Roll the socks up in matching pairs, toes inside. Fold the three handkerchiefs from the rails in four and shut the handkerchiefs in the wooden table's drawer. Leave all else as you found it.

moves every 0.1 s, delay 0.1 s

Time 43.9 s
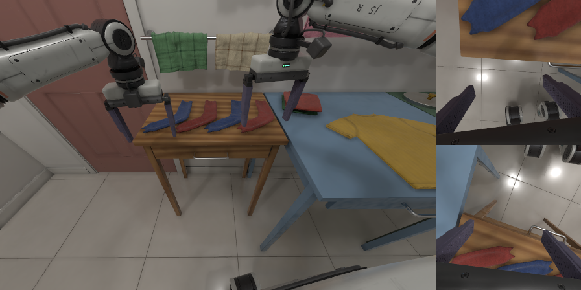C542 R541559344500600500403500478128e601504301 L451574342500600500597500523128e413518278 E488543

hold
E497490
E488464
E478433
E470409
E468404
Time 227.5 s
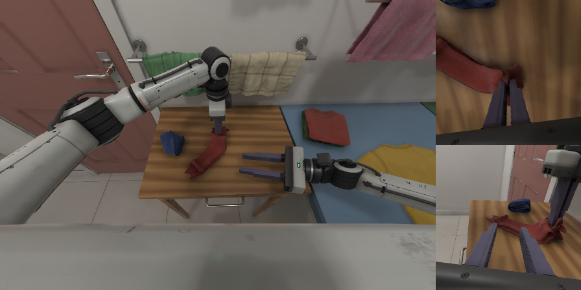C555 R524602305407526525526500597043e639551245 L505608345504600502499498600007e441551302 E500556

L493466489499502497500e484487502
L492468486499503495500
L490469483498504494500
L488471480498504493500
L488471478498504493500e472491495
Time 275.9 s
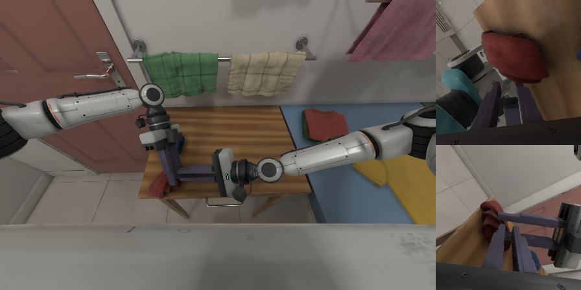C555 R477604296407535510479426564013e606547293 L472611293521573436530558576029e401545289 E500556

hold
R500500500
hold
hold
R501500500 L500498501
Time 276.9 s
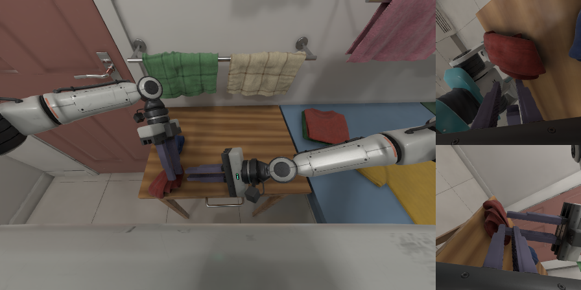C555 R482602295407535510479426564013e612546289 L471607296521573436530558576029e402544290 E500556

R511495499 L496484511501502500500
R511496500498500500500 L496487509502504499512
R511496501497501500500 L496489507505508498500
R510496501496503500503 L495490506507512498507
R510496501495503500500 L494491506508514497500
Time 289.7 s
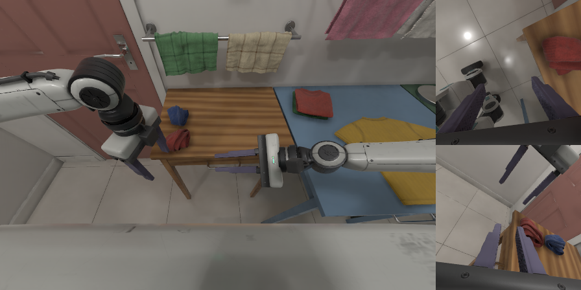C555 R504593301410541515494455589028e631534272 L459597301500600499526501597087e388532279 E500556

R500501500504497499500 L501500506502505499500
R501502501506495498500 L502499509503509498500
R501503501508493498500 L503499512504512497496
R501504501511491498500 L502499515506514497500
R501504501513490497500 L503498518507516496494
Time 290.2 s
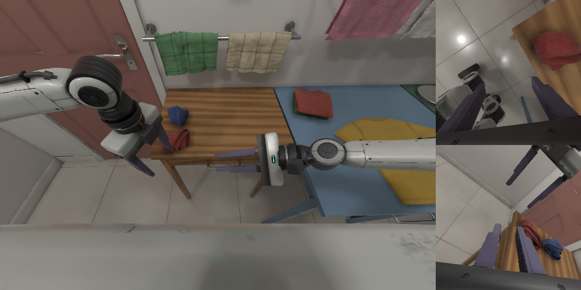C555 R504594301410541512487447584028e631535272 L460597305503600504538495593087e387532278 E500556

R501504501513490497500 L503497518507517496500
R501504502513490497500 L502497518508517497497
R501505502513490497500 L501496519508517498500
R501505502513489497500 L501496519509517499500
R501505502512489497500 L500495518509517499500
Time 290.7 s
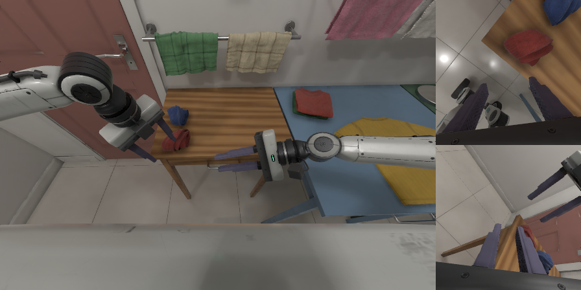C555 R505596302410544505470430564028e630539272 L461595315512598515564481574078e384533275 E500556

R501505502511489496500 L500495518509516499495
R501505502511488496500 L499494518509516500500
R502505502512488496500 L498494518510516501500
R502505502512488496500 L499494518510516502500
R501506502511488496500 L498493517510516502496e497496495
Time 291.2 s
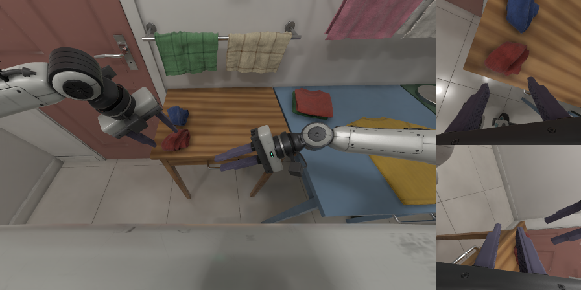C555 R506599303413549496453420538028e628541275 L461592325519594527583470547073e382533271 E500556

R501506502511488496500 L497493517511516503500e495496493
R501506502511488496500 L497492517511515503497e495498493
R502506503511488496500 L497492516511515504500e496499494
R502506502510488496500e492493511 L496492517511515504500
R502506502510488495500e492493511 L496491516511515504500
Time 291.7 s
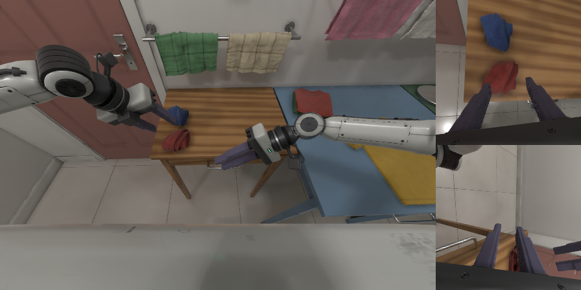C555 R506603304419557488442419508028e624541279 L459588334523589539594470513066e380532268 E500556

R501505502511488495500 L495490516511514505496
R501506503511488495500 L495490516511514506500
R501506503511488495500 L495491515511514507500
R501506502510488495500 L494491515512513507500
R502506502510488495500 L493490515512513507495
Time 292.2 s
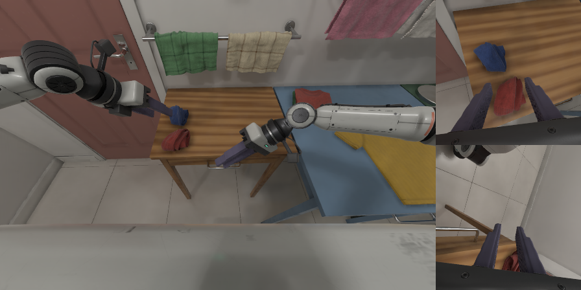C555 R507605306428567483436426478028e620538284 L457583343526582550596480481062e378531265 E500556

R502506502510488494500 L494490514511513507500
R502506502511488494500 L494489513511513508500
R501506502511488494500 L493489513512512509500
R502506502510488494500 L492489513512512509496
R502507503510488494500e490490509 L493489512511512509500
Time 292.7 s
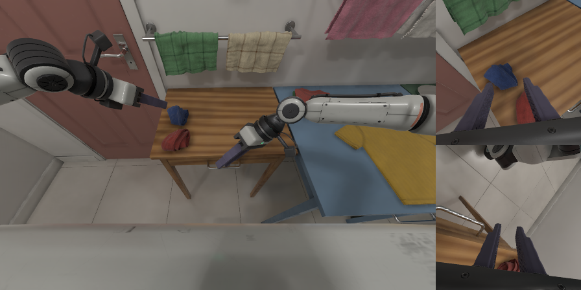C555 R508608307438577482437438452028e615535289 L453578350528575559591499458057e376531262 E500556

R502507503510488494500 L493488512511511509500
R501506503510488494500 L492488512512511510500
R501506502511488494500 L492489511512511511496
R502506502511489493500 L492488510512510511500
R502507502510489493497 L492488510511510511500
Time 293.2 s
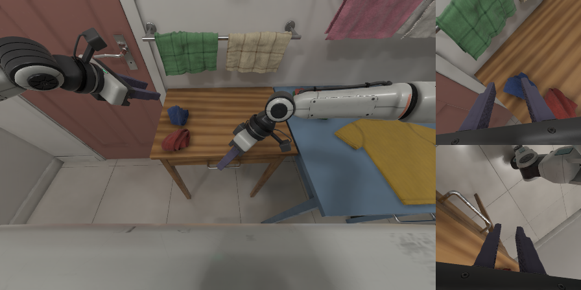C555 R509612308451586485446456428028e608531294 L449571356529567569577526442049e375530259 E500556

R502507502510489493500 L492488510511510511500
R502507503510489493500 L492488510511510511496
R501506503511489493500 L491488508511509512500
R501507502511489492500 L491488508511509512500
R502507502511490492500e482488508 L492488508512509513500
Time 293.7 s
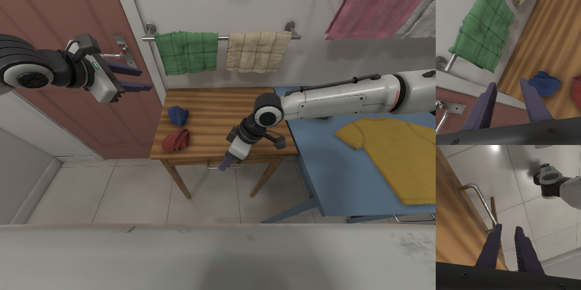C555 R510616310467594495460482410025e601527298 L444564362529557577554556438045e373530255 E500556

R502507503510490492500e484491507 L491489508511508513495
R502507503510490492500e482493507 L491488507511508513500e497497493
R502507502511490491500 L491487506511508513500e496496492
R502507502511490491500 L491486506511507513500e498497493
R502508503511490491500 L490487505511507513496e498499493
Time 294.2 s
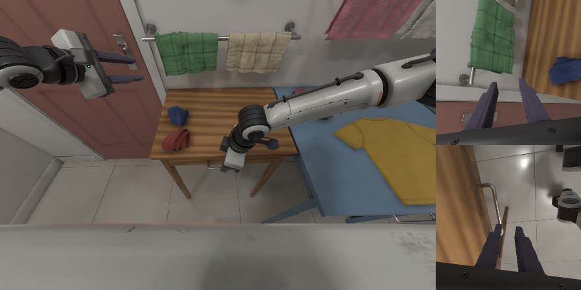C555 R511620311481598510478506403025e592523302 L439558366529547583527579445040e372529252 E500556

R502508503511491491500 L490485505511506514500e498498493
R502507502511492491500 L491485505511506514500
R501506503510493491500 L492487504510506512500
R501505502508494492500 L493488503508504510500
R501504501506496495500 L495491502506503508500
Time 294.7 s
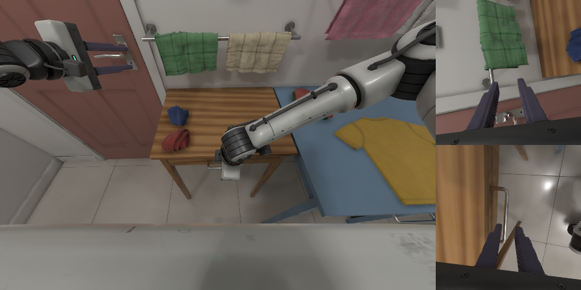C555 R512624313495596528497528404025e579521305 L434550369529538588499592461036e371528248 E500556

R501503501504497497500 L497494501504502505500
R501502501502498498500 L498497500502501503500
R500501500
hold
hold
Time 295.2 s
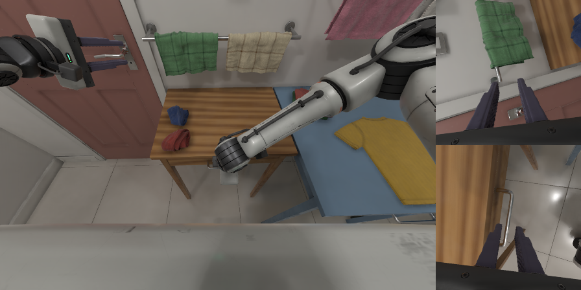C555 R512626313499594534504534406025e574522306 L432547369528535589489594467036e371528247 E500556

R500507503
R500514505
R500518506
R500519507
R500520508
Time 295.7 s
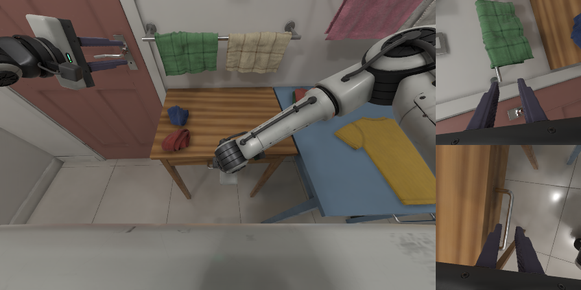C555 R512630314499594534504534406025e574526306 L432547369528535589489594467036e371528247 E500556

R499520508
R500520507
R500519507500501500500e495511500
R500518506
R500515506e501514499
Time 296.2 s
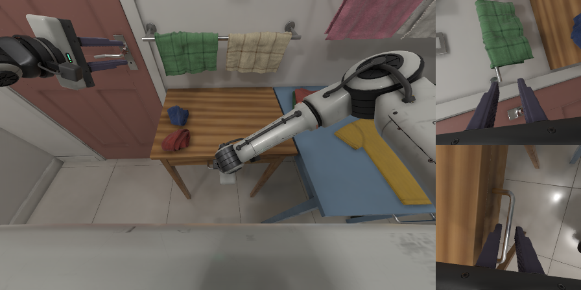C555 R512642319499594534503534406025e572533306 L432547369528535589489594467036e371528247 E500556

R500509503e504511499
R500503502
hold
R500500500500500500495
hold
